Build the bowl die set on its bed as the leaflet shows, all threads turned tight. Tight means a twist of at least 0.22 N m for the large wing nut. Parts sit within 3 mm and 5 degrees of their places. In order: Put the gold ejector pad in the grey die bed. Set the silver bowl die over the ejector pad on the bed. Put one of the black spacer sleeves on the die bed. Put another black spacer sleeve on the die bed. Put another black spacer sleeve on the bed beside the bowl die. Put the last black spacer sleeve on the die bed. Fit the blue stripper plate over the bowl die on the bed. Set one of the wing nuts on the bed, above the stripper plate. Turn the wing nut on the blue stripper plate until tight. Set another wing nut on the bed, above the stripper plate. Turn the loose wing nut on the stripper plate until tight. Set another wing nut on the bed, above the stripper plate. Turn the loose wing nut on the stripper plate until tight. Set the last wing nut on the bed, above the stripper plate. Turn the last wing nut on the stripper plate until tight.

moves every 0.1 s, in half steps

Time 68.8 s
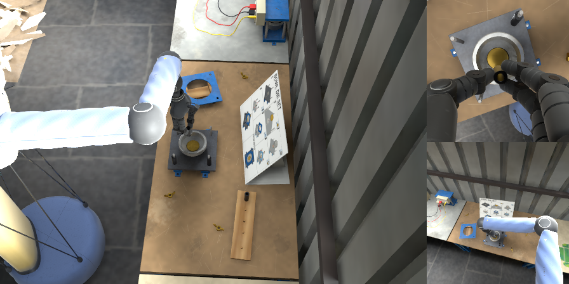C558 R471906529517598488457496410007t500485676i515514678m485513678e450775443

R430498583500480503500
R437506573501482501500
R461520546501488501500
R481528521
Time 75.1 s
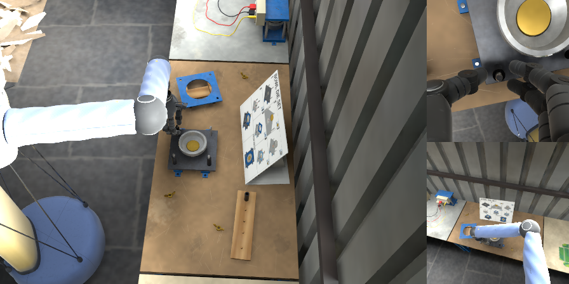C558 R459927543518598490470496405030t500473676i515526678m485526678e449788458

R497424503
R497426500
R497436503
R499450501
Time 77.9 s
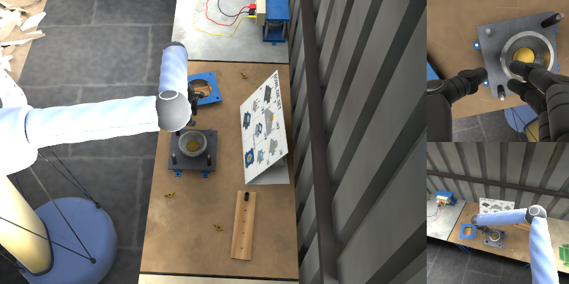C558 R477909542517598490470496405030t500473676i515526678m485526678e467777453

R506486492
R516476476500502500500
R535484450501506499500
R552502426501508499500
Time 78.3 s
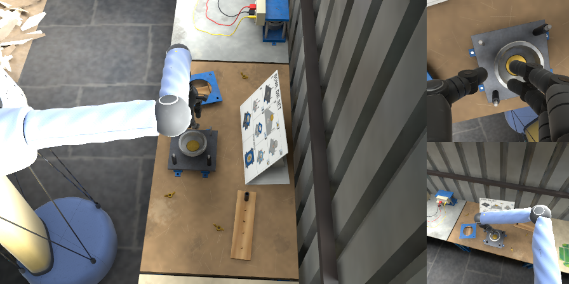C558 R482906534518598490467496406030t500473676i515526678m485526678e468775447

R566512407500510497500
R571514400500510497500e501506419
R571514400500510497500e498506419
R572514399500510497500e495508419
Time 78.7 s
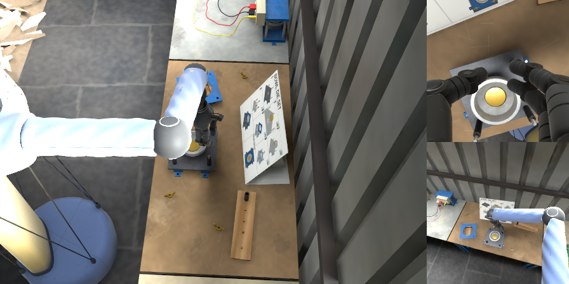C558 R498910513518598489460497408030t500473676i515526678m485526678e468776429

R571516397500510497500e492510419
R572512399502510496500
R572512396502510496500
R572514396500510497500
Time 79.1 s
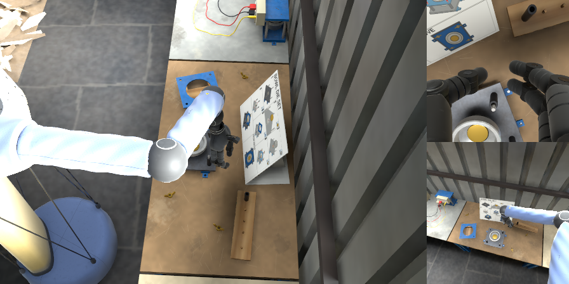C558 R513913493519598489454499411030t500473676i515526678m485526678e466778412

R569514399499510496500
R569514401499510496500e490508454
R563520410500510497500
R553524425500508497500
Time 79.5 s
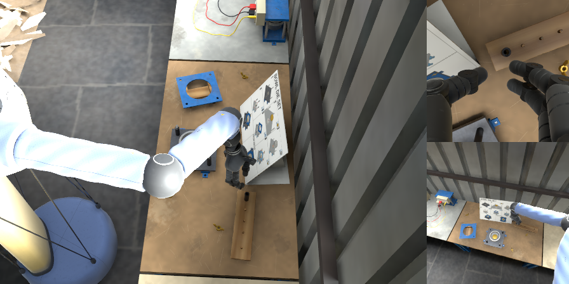C558 R529918470519597487447499415030t500473676i515526678m485526678e464779401

R531534451
R513530479
R500520500500500497500
hold
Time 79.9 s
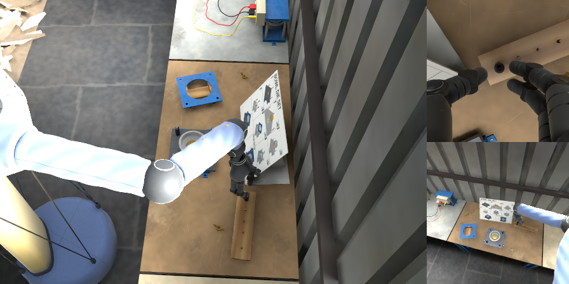C558 R533924466520597487446500416030t500473676i515526678m485526678e463784399

hold
hold
R497496500
hold
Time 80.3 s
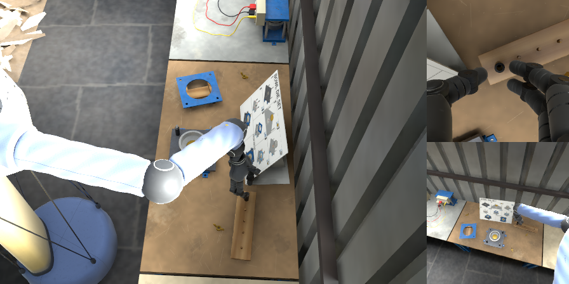C558 R533924466520597487446500416030t500473676i515526678m485526678e463784399

R500506500
R501524499
R503538497
R503540497
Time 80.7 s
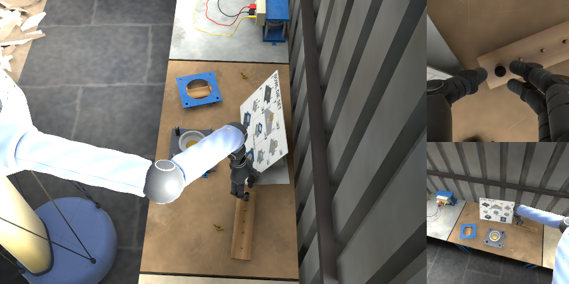C558 R534931465520597487446500416030t500473676i515526678m485526678e463787401

R500536497
R499532501
R497522500
R497508500
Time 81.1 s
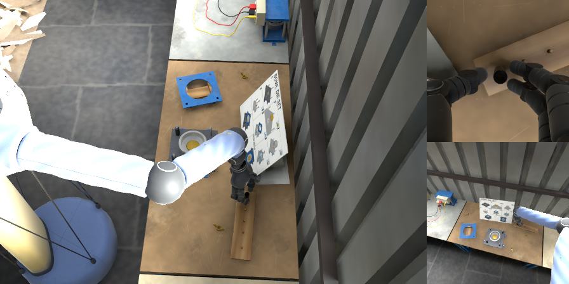C558 R534937465520597487446500416030t500473676i515526678m485526678e463792402

hold
Rt500503500i500496500m500497500
Rt500504500m500496500
Rt500504500i500495500
Rt500504500i500495500m500496500
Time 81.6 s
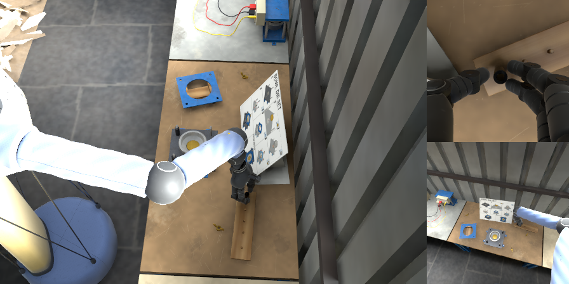C558 R534937465520597487446500416023t500477676i515522678m485522678e463792402

Rt500504500i500495500m500496500
Rt500504500i500495500m500496500
Rt500504500i500495500m500496500
Rt500504500i500495500m500496500
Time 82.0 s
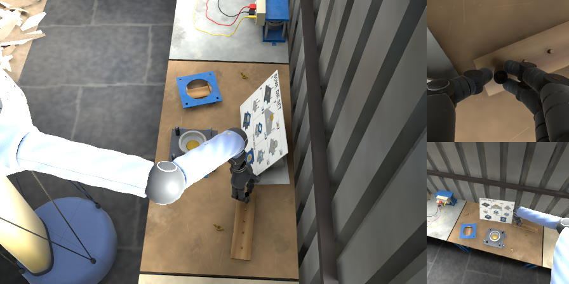C558 R534937465520597487446500416014t500481676i515516678m485518678e463792402

Rt500504500i500495500m500496500
Rt500504500i500499500m500496500
Rt500499500i500499500m500501500
Rt500503498i500496498m500498499
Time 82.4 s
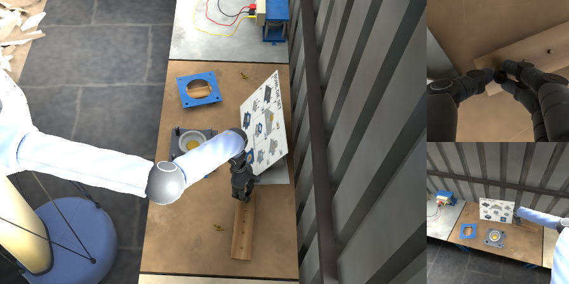C558 R534937465520597487446500416010t500483677i515515679m485516678e463792402

Rt500506497i500493497m500496498
Rt500508497m500494498
hold
Ri500494498
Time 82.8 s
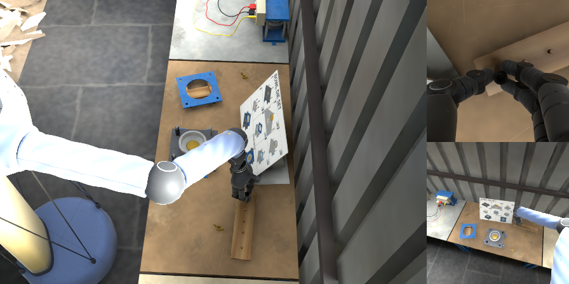C558 R534937465520597487446500416007t500484676i515513678m485515677e463792402

hold
hold
R496476501
R496454504
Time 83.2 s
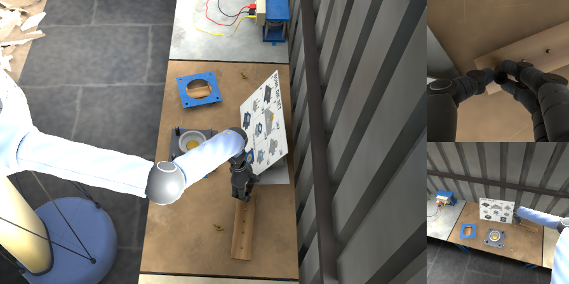C558 R534934465520597487446500416007t500485676i515513678m485515677e463791402

R493430513500506500500t500508497m500494498e503464503
R485422525499512501500i500493498
R473430556499526501500
R461450584500540503500
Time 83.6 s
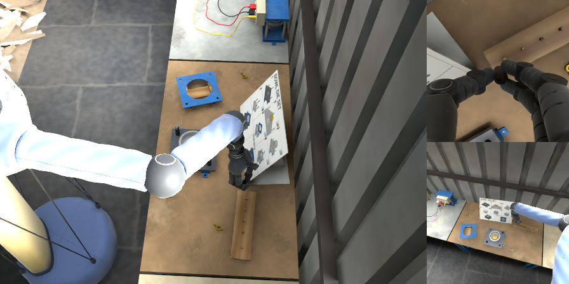C558 R531922471519597486438500421007t500485676i515513678m485515678e464783404

R453466599500548503500
R452474601500548503500
R449476603500550503500e514510599
R450476602500550503500e514484614
